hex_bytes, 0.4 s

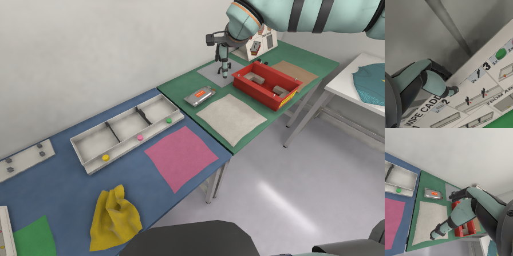R 94 291 496, 0 100 0, -10 1 99, 81, tips 13 -10 103, 18 89 104, 3 89 105. L -687 458 -73, 18 97 17, 70 -25 67, 17, tips 13 -24 104, 18 -53 106, 4 -54 105. Base. Camera 713, 0 77 63, 100 0 0

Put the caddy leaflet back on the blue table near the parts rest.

800800800800800800000800800800800800800800800800800800800800800800F4C8037C080080085C80280084E801800800800
